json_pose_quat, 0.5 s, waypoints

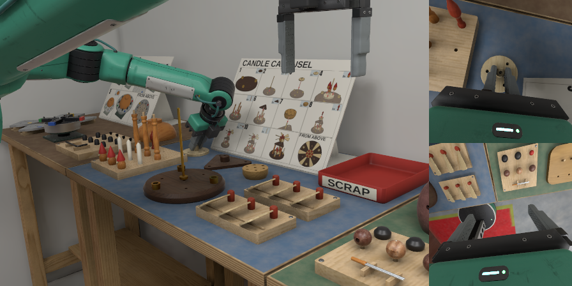R 499 -457 303, 0 0 -100, 0 -100 0, 110. L 753 214 26, -1 62 -79, 100 1 -1, 16. Base. Camera -12 -865 362, 59 77 -24, 78 -62 -6
{"right": {"position": [0.499, -0.457, 0.303], "rotation": [0.001, -1.000, 0.000, 0.001], "gripper": 0.110}, "left": {"position": [0.753, 0.214, 0.026], "rotation": [0.236, -0.666, -0.671, -0.227], "gripper": 0.016}, "base": [0.000, 0.000, 0.000]}

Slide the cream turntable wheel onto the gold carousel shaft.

{"left": {"position": [0.752, 0.212, 0.052], "rotation": [0.234, -0.672, -0.664, -0.229], "gripper": 0.000}}
